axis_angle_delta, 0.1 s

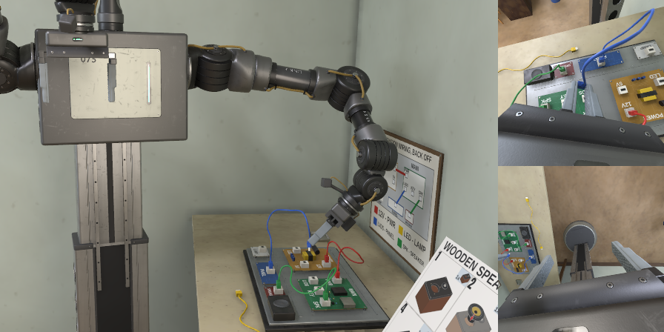R 373 -101 544, 0 0 -100, 0 -100 0, 110. L 266 484 152, -24 -62 -75, -78 58 -23, 15. Base. Camera 1480 -171 640, -91 35 -21, 35 94 2

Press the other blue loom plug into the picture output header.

right position: 0.0 0.0 0.0
left position: -0.2 1.1 -1.4; rotation: 0.07 0.53 0.85 18.4; gripper: 0.0
base: 0.0 0.0 0.0
